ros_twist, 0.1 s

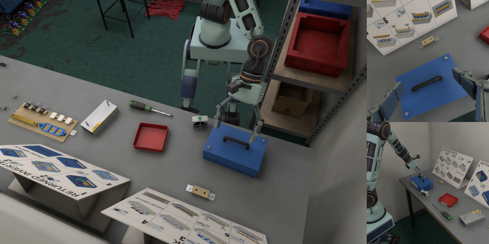R 543 120 146, 53 -13 -84, -38 -92 -10, 114. Base. Camera 976 63 875, -52 -14 -84, -18 98 -5

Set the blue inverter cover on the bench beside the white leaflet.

twist: {linear: {x: 0.015, y: 0.037, z: 0.001}, angular: {x: -0.32, y: 0.01, z: 0.39}}
gripper: {position: 0.113}
cmd_vel: {linear: {x: 0.000, y: 0.000}, angular: {z: 0.00}}
